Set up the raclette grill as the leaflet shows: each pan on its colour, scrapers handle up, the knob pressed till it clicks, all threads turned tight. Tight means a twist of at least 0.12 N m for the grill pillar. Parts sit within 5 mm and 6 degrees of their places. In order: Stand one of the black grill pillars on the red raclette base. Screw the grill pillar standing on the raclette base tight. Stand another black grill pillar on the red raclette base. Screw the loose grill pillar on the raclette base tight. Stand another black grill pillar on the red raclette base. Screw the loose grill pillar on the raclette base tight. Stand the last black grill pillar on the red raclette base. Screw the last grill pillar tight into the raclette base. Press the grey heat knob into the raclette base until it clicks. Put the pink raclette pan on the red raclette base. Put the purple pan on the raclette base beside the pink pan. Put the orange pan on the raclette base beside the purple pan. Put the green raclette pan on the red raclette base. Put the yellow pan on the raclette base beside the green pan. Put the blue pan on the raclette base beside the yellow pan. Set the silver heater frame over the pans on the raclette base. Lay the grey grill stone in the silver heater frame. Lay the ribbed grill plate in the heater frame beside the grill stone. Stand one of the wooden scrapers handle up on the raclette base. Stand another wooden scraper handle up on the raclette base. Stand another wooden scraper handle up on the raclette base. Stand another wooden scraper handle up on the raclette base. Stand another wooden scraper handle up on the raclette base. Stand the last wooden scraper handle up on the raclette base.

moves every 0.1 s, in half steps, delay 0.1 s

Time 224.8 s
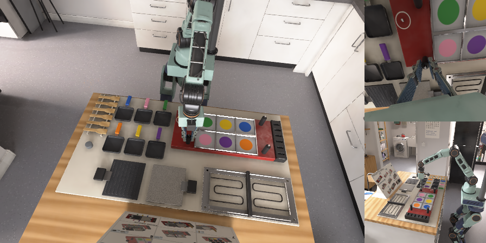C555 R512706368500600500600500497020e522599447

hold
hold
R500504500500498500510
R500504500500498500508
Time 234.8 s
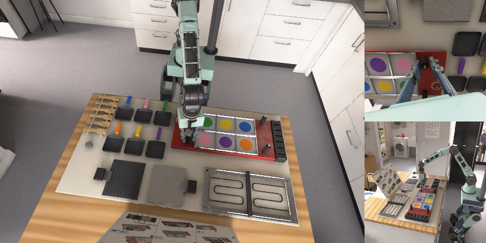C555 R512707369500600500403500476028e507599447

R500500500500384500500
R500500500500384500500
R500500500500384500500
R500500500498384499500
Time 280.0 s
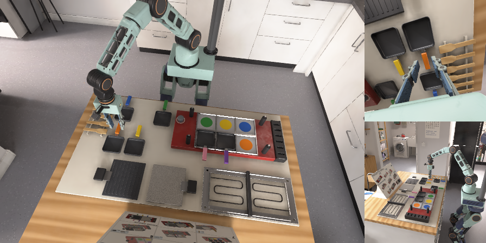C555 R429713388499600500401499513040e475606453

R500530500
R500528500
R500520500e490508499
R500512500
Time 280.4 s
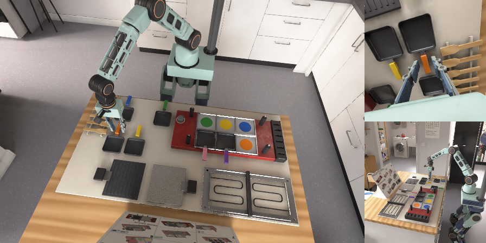C555 R429719388499600500401499513040e473608452

hold
hold
R500500500500500500468
hold
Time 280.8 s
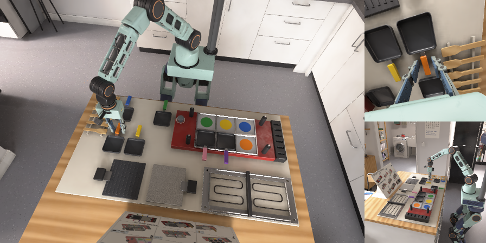C555 R429720388499600500401499512040e472608452

hold
hold
hold
hold
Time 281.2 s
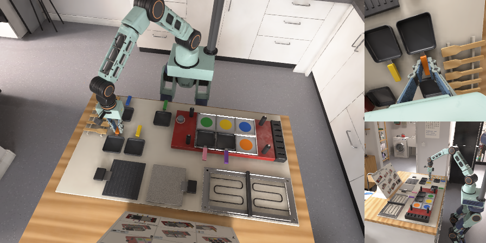C555 R429721388499600500401499512017e472608452

hold
hold
R500490500
R500476500
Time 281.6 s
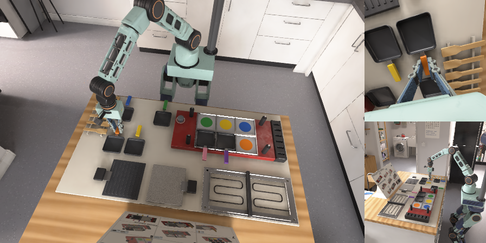C555 R429721388499600500401499513016e472608452

R500456500
R503442499500498500500
R517432495501490498500
R537428490501478498500
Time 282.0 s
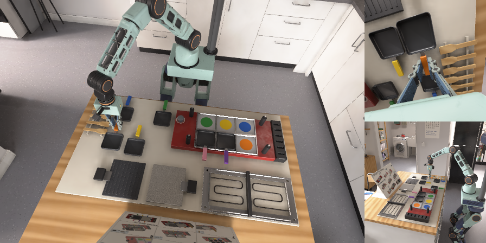C555 R429712388499600500401499512016e474605454

R563436482500462500500
R583444476500450500500
R598452473502442501500
R607458472500436500500
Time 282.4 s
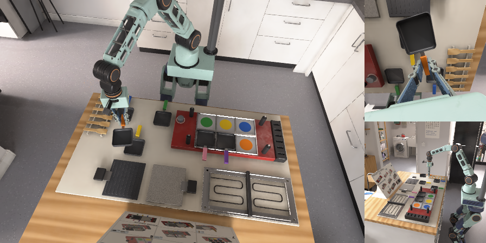C555 R442698384499600500401499485016e481600458

R612462469501432498500
R612466469501432498500
R615472468501432498500
R617478469501430498500
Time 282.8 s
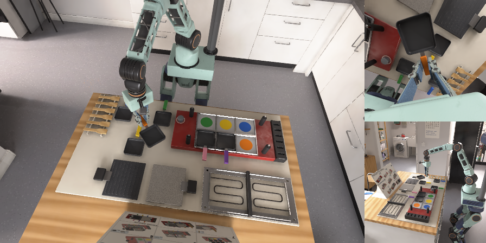C555 R466689377499600501421500439016e489596459

R617482469501430498500
R617486467499428497500
R617494469498430499500
R619500469498430499500
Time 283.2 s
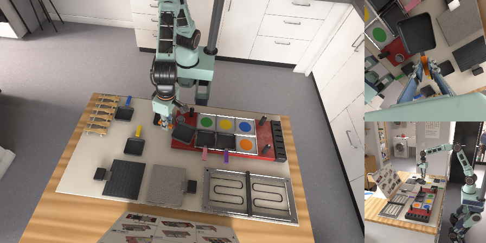C555 R492685370499600501465501407016e494596455

R617504469501430498500
R617508467501428498500
R617514467499430497500
R617520469499430497500
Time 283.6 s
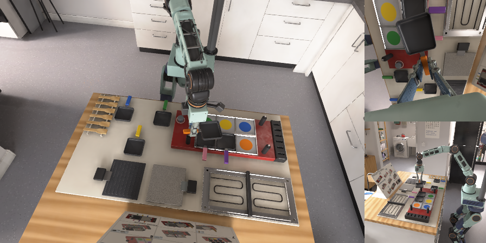C555 R518686363499600501519501402016e500601447

R617526469499430497500
R612530469498432499500
R610534468498432499500
R612538469499432497500
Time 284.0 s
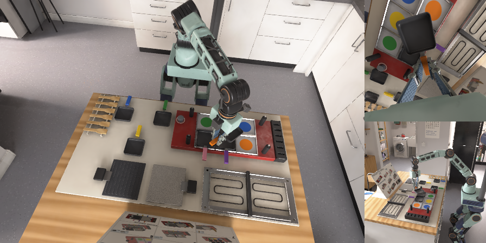C555 R543691356499600501566502425016e509610435

R608544470499436497500
R603546472498440499500
R586542477498450499500
R563534482498460499500
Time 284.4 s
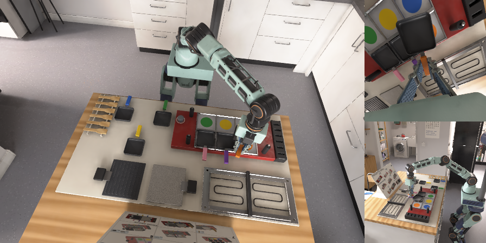C555 R568701349499600501594502466016e523626424

R538522488499476497500
R519514494499488497500
hold
hold
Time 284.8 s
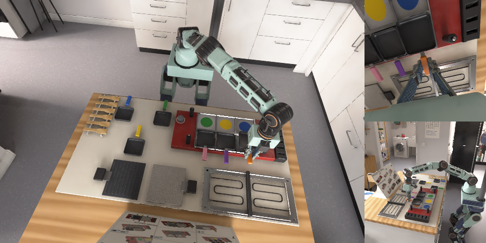C555 R577706347499600500599501486016e531634421

R500498500
hold
hold
R500506500
R500512500
